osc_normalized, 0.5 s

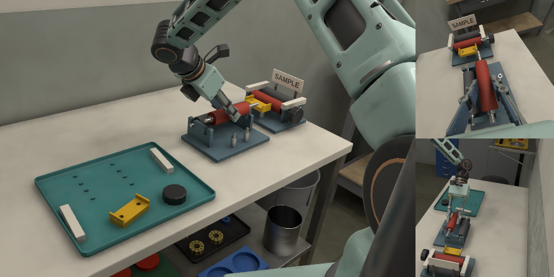R 692 5 93, 34 -59 -73, -87 -50 0, 35. Camera -166 258 517, 84 -20 -50, -19 -98 7

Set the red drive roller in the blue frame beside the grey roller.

[-0.007, -0.007, -0.094, -0.011, -0.013, 0.014, 0.65]
